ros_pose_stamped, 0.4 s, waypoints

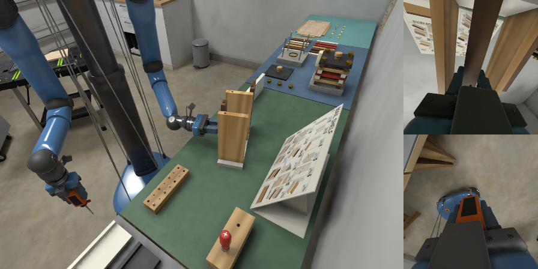R 381 -259 845, 0 0 -100, -14 -99 0, 46. L 407 372 947, 66 75 5, -75 66 0, 34. Base. Camera 983 44 1557, -66 27 -70, 43 90 -7
right_pose: {position: {x: 0.3807, y: -0.2595, z: 0.8449}, orientation: {x: 0.998, y: -0.070, z: -0.001, w: 0.000}}
right_gripper: {position: 0.0461}
left_pose: {position: {x: 0.4072, y: 0.3717, z: 0.9467}, orientation: {x: -0.283, y: 0.629, z: 0.296, w: 0.661}}
left_gripper: {position: 0.0345}
base: {forward: 0.0000, left: 0.0000, turn_left: 0.000}

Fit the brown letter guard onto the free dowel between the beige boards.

right_pose: {position: {x: 0.3810, y: -0.2593, z: 0.8462}, orientation: {x: 0.998, y: -0.070, z: -0.001, w: 0.000}}
right_gripper: {position: 0.0367}
left_pose: {position: {x: 0.4073, y: 0.3717, z: 0.9465}, orientation: {x: -0.282, y: 0.629, z: 0.296, w: 0.661}}
left_gripper: {position: 0.0515}
